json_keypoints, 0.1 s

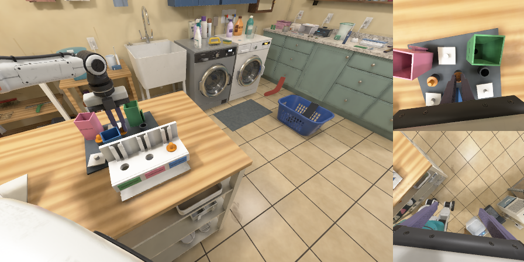R 359 -256 323, 0 0 -100, 0 -100 0, 128. L 449 490 51, 0 0 -100, 79 -62 0, 14. Head 23 43. Camera 146 32 468, 67 28 -68, 39 -92 0
{"right": {"points": [358.7, -255.8, 443.3, 358.7, -181.7, 323.3, 358.6, -329.7, 323.3]}, "left": {"points": [449.7, 490.5, 171.3, 462.8, 479.7, 51.3, 435.7, 500.8, 51.3]}, "head": [0.398, 0.752]}

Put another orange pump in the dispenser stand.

{"right": {"points": [358.7, -255.7, 443.3, 358.8, -181.7, 323.4, 358.7, -329.7, 323.3]}, "left": {"points": [449.6, 490.5, 179.3, 459.7, 482.1, 59.3, 438.8, 498.4, 59.3]}, "head": [0.399, 0.752]}
